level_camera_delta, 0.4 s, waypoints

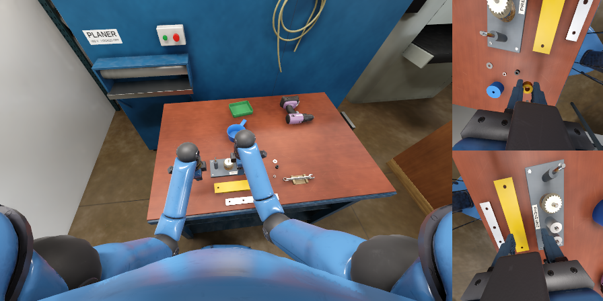R 64 700 392, -2 100 5, -11 -5 99, 55. L -126 703 349, 3 99 10, 12 10 -99, 21. Base. Head 0 55. Camera 845, 0 82 57, 100 0 0

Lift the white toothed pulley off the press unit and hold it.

R455520571494500498504 L481580481488500503479 B500500500
